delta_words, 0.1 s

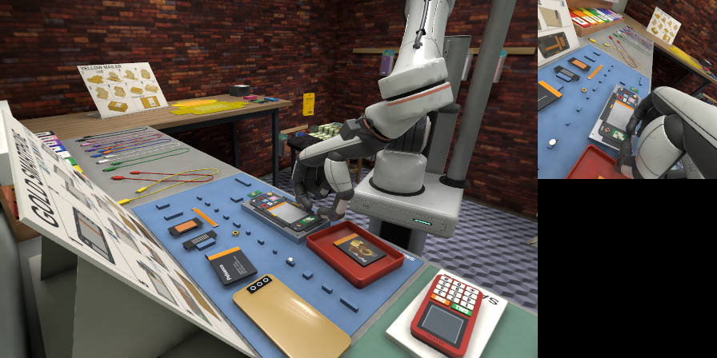R 91 314 517, -9 99 -7, -59 0 81, 7, tips 24 47 154, 25 87 156, 9 62 106, -14 57 94, -31 56 85. Base. Camera 344, 0 41 91, 100 1 0

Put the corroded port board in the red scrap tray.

R left 3 down 3t500500500i500500500m500500500r500500500l501500501 B500500500
